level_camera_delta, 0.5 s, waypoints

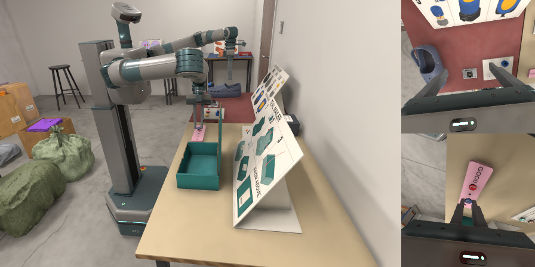R -28 495 1028, -4 86 -51, 100 5 2, 22. L 182 338 1471, 0 100 0, -10 0 -99, 128. Base. Camera 1367, -2 46 89, 100 4 0

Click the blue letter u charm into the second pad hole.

R500525500501501503497 L500500500500500500500
